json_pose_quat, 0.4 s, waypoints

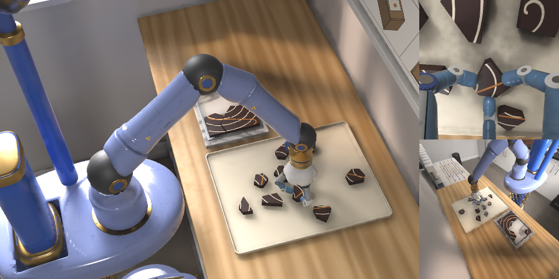R 550 -35 857, 0 0 -100, 87 -49 0, 36, tips 0 -24 133, 23 13 133, -23 13 133. Base. Camera 118 -1040 2428, 12 63 -77, 96 -28 -8
{"arm": {"position": [0.550, -0.035, 0.857], "rotation": [0.001, 0.863, 0.505, 0.001], "gripper": 0.036, "thumb": [0.000, -0.024, 0.133], "index": [0.023, 0.013, 0.133], "middle": [-0.023, 0.013, 0.133]}, "base": [0.000, 0.000, 0.000]}

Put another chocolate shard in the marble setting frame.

{"arm": {"position": [0.550, -0.035, 0.869], "gripper": 0.021, "thumb": [0.000, -0.022, 0.131], "index": [0.018, 0.011, 0.130], "middle": [-0.018, 0.010, 0.130]}}
